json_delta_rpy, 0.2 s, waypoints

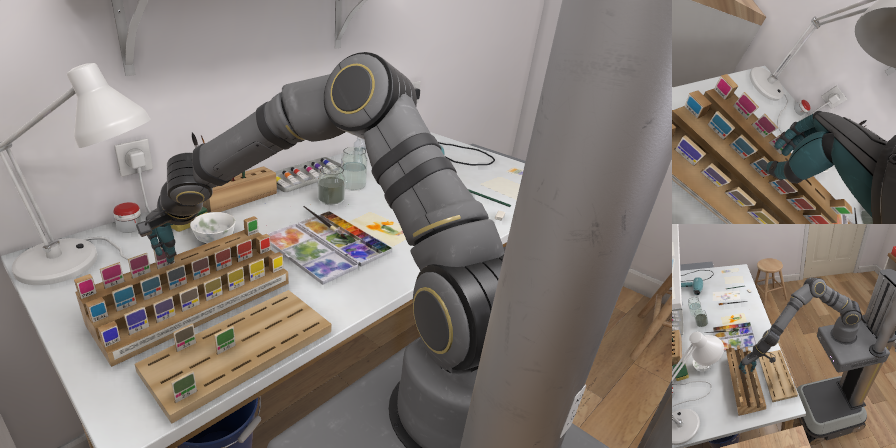R 623 94 148, 4 0 -100, 100 1 4, 20, tips 12 23 105, 18 55 105, 3 56 106. Base. Camera -129 366 634, 64 -59 -49, -67 -75 2

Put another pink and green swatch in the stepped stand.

{"arm": {"position": {"x": -54.6, "y": 15.7, "z": -30.4}, "rotation": {"roll": -0.1, "pitch": 1.5, "yaw": -0.5}, "grip": 0.24, "thumb": {"thumb_x": 0.0, "thumb_y": -0.2, "thumb_z": 0.0}, "index": {"index_x": 0.0, "index_y": -0.3, "index_z": 0.0}, "middle": {"middle_x": 0.0, "middle_y": 0.1, "middle_z": 0.0}}, "base": {"forward": 0.2, "left": 0.0, "turn_left": 0.0}}
